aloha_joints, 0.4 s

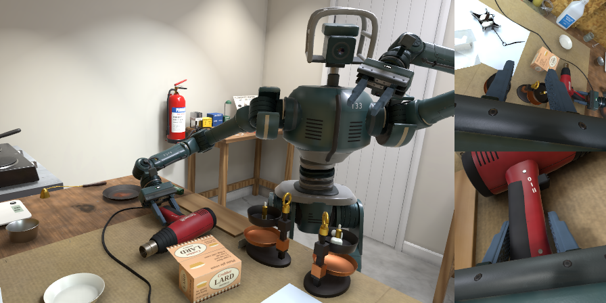R joints 131 136 -132 92 -61 75 -87, 261 -495 922, 57 61 -55, 71 -70 -5, 50. L joints 122 34 -83 113 -91 61 65, 439 -20 1322, 56 -56 -61, -53 -81 25, 45. Torso joints 464. Base. Camera 1201 -262 1394, -97 -7 -25, -8 100 5
[2.127, 0.593, -1.454, 1.980, -1.585, 1.065, 1.127, 0.41, 2.280, 2.367, -2.303, 1.611, -1.066, 1.312, -1.519, 0.45, 0.464, 0.000, 0.000, 0.000]

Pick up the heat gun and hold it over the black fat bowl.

[2.127, 0.594, -1.454, 1.980, -1.585, 1.065, 1.127, 0.41, 2.277, 2.369, -2.303, 1.616, -1.069, 1.308, -1.517, 0.31, 0.464, 0.000, 0.000, 0.000]
